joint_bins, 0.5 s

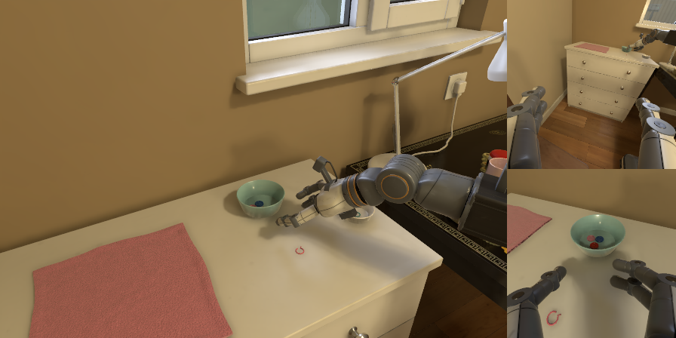R joints 63 93 145 2 -39 88, 403 -845 47, 39 -71 -59, -88 -48 0, 62, tips 0 -45 145, 12 36 138, -12 32 133. L joints 10 88 80 74 -88 4, 592 27 82, 20 -94 -27, -97 -23 9, 126, tips 0 75 145, 12 -74 147, -12 -74 147. Torso joints 475. Camera 727 -340 515, -36 -77 -52, -89 44 -4

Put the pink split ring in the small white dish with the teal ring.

121 142 157 120 56 134 68 128 140 119 128 120 127 128 124 128 128 128 128 128 128 128 255 128 128 128 128 128 128 128 128 128 128
